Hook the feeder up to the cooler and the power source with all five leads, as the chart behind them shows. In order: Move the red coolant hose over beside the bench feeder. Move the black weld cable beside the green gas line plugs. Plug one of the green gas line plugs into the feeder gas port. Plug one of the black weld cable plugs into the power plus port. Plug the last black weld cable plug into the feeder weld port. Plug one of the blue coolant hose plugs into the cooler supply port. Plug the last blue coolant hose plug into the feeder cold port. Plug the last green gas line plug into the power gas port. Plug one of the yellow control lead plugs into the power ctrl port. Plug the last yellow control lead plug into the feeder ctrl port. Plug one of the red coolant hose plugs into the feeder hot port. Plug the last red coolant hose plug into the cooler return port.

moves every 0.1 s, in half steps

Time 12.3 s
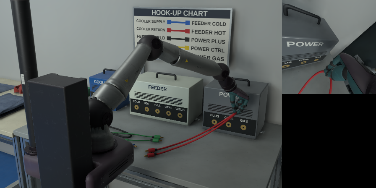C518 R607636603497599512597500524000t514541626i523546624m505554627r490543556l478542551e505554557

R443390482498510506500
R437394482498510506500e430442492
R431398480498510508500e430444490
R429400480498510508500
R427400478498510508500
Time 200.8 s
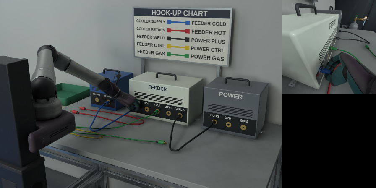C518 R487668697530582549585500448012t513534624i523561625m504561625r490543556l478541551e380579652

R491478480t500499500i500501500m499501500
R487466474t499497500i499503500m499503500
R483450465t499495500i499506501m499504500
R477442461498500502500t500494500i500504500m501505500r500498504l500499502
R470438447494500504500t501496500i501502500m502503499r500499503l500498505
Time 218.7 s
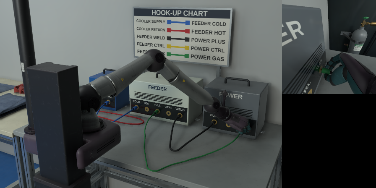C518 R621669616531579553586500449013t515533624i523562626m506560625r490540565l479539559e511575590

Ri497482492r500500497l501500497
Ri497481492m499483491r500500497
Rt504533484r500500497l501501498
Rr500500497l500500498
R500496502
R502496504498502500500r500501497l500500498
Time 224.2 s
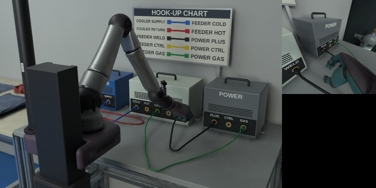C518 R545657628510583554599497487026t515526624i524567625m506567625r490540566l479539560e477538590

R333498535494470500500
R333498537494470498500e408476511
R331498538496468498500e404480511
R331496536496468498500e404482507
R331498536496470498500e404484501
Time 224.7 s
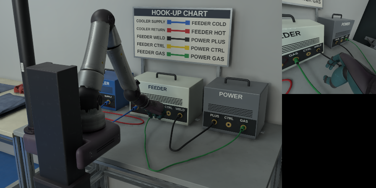C518 R512657635500585552600496508026t515526624i524567625m506567625r490540566l479539560e459533592

R331496536496470498500e404486495
R331498536496470498500e402490491
R331498536496468498500e400492487
R331498538496468498500
R329498538496468498500
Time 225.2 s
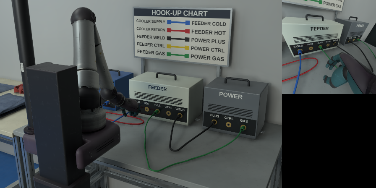C518 R478656643491587549596494528026t515526624i524567625m506567625r490540566l479539560e439531590

R329496538496470498500
R327496538496470498500
R327496536496470498500
R327498536496468496500
R325498538498468496500
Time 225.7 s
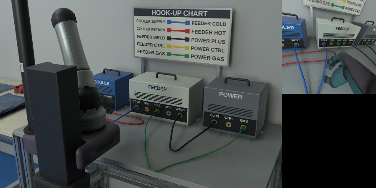C518 R445656650483589543588493547026t515526624i524567625m506567625r490540566l479539560e421531584

R325498538498468496500
R323496538498468496500e419518467
R323496538498468496500e425520468
R323496538498468496500e431524474
R323496540498468496500e441526482
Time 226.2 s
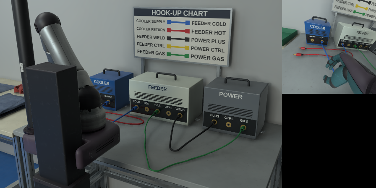C518 R410656658478590538576492565026t515526624i524567625m506567625r490540566l479539560e406534579

R323496538498468496500e450528492
R321498538498468496500e458530501
R323506538498468496500e460538513
R327518538498468496500e459550523
R343536535498470496500
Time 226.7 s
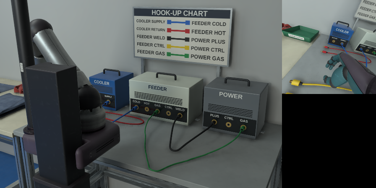C518 R376657666473591531560491579026t515526624i524567625m506567625r490540566l479539560e397541579

R363552531500472496500
R395556521500476498500
R426550514500482498500
R458534507
hold
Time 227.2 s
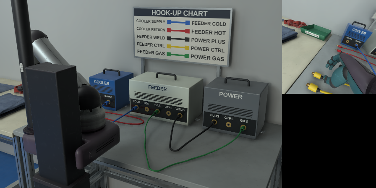C518 R358667670472592526549490587026t515526624i524567625m506567625r490540566l479539560e390552585

hold
hold
hold
R500498498
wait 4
R504498498
hold
hold
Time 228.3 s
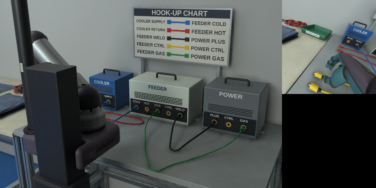C518 R358667670471592526549490587026t515526624i524567625m506567625r490540566l479539560e390553585

hold
hold
R490512502
R478524509502498502500
R468542511
R466550511e470556513
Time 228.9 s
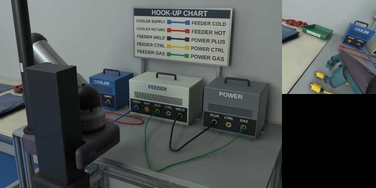C518 R355670671471592527548490587026t515526624i524567625m506567625r490540566l479539560e388556586

R474550507
R486544502
R496534500
R500524500
hold
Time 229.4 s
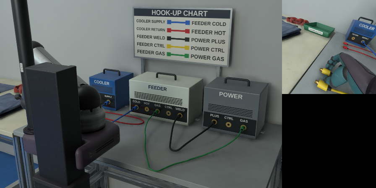C518 R352679672470592527548490587026t515526624i524567625m506567625r490540566l479539560e384564588

hold
R502502498
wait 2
Rt500504500i500495500m500495500
R502502498
Rt500504500i500494500m500495500
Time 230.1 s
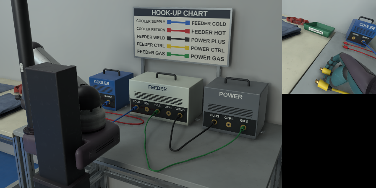C518 R352679672470592527548490587019t515529624i524563626m506564625r490540566l479539560e384565588

Rt500504500i500494500m500495500
Rt500501500i500494500m500495500
Rt500499500i500500499m500494500
Rt501509498i499495498m500496498r500500499l500500499
Rt502520494i498491497m499493496r500500497l500500497
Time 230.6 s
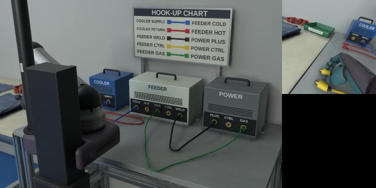C518 R352679672470592527548490587015t515529625i524559625m507560626r490540566l479539560e384565588

Rt503527490i498488496m499490495l501500497
Ri498487495m499489495r500500497
Ri497486495r500500497l501501497
Rt502524491m499488495r500500497
Rr500500497l500500498
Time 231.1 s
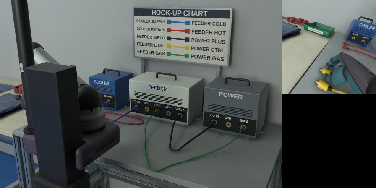C518 R352679672470592527548490587013t515532624i524559626m506560625r490540561l479540555e384565588

Rr500500497l500500498
hold
hold
R502488498r499501499l500501499
R506474500
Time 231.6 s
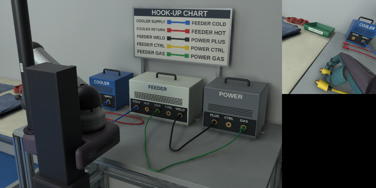C518 R352679672470592527548490587013t515532624i524559626m506560625r490540558l479540553e384565588

R520458505498506502500
R536448513496512502500t502517494i499490496m500492496r500501499l500501499
R553444520494518502500
R561442526494522502500r500501499l500501499
R571440532494524502500i498491497r500501499
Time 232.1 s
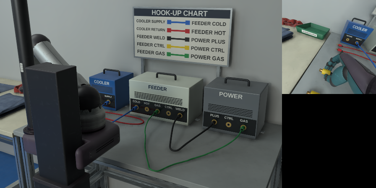C518 R360669676472592527556493582013t515531624i525558625m507560625r490541556l478542551e391557590

R579438533494526502500e557458518
R589434533492530504500e561456516
R595430531492532504500
R607430527494534504500
R615430520494536502500
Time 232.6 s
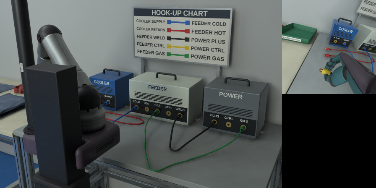C518 R377656682475592529572498569013t515532624i524558626m507560625r490542556l478542551e403548593

R624434510496538502500
R630436500496540502500
R636440492498540502500e551454482
R640442485500540500500
R641446479500542500500
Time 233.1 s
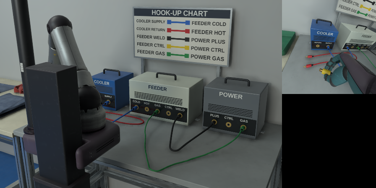C518 R403645683482593533588500548013t515532624i524558626m507560625r490542556l478542551e414539591

R641448477500542500500r500501500
R641450475500542500500
R641452473500540500500e543468479
R643458467500540498500e539470479
R643464463500540500500e537472479
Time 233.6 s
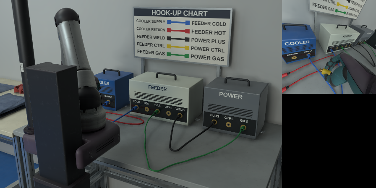C518 R431636678491593537597500523013t515532624i524558626m507560625r490543556l478542551e424531586

R643470457500538500500e537476481
R643476453500538500500e537478481
R642482447500536500500e535482483
R640488443500536500500
R640492439498536500500
